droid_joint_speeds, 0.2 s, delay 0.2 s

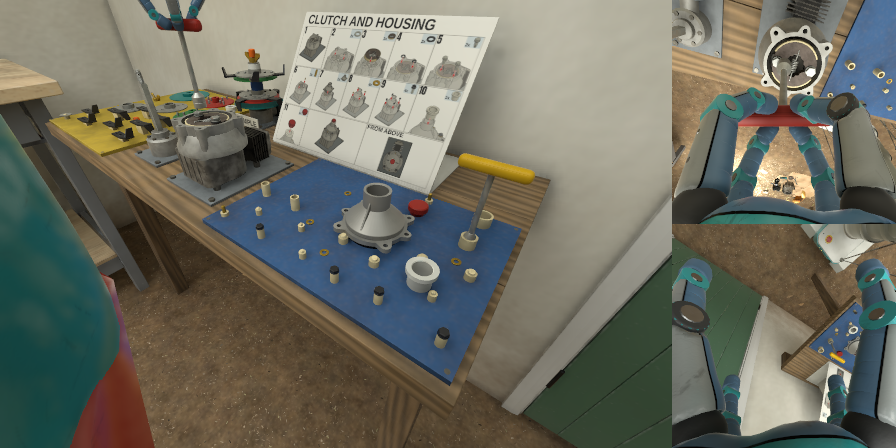R joints 121 70 -78 96 127 -109 -32, 383 -249 1301, 0 0 -100, 0 100 0, 126, tips 0 -73 123, 72 0 123, 0 72 123, -72 0 123. L joints 45 113 -54 93 -70 80 -25, 328 626 1063, 0 1 -100, 93 -36 -1, 18, tips 0 16 122, 16 0 122, 0 -16 123, -15 0 123. Torso joints 482. Base. Head 47 37. Camera 135 64 1089, 54 58 -61, 73 -68 0

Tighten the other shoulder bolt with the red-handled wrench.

[0.00, 0.00, 0.00, 0.00, 0.00, 0.00, 0.00, 0.00, 0.000, 0.000, 0.000, 0.000, 0.000, 0.000, 0.000, 0.000, 0.000, 0.000, 0.000, 0.000, -0.03, -0.02, 0.12, 0.08, -0.01, 0.02, 2.17, 0.97, 0.000, 0.000, 0.000, 0.000, 0.000, 0.000, 0.000, 0.000, 0.000, 0.000, 0.000, 0.000, 0.000, 0.000, 0.000, 0.00, 0.00, 0.00]
